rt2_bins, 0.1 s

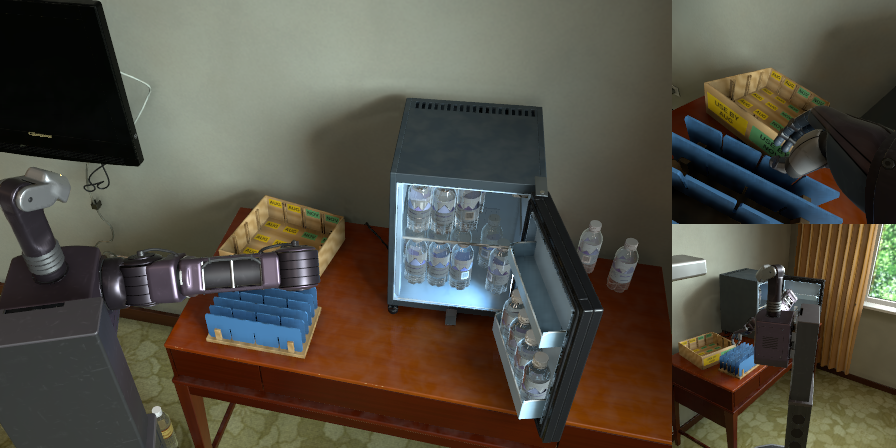R 351 -423 130, 19 27 -94, 91 -40 7, 13, tips 13 26 105, 20 52 105, 5 52 105, -8 34 55, -18 33 50. Base. Camera -944 -440 1425, 75 -9 -66, -15 -99 -3

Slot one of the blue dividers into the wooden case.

0 128 128 124 128 128 128 214 128 128 128 128 128 128 128 128 128 128 128 128 128 128 128 128 128 128
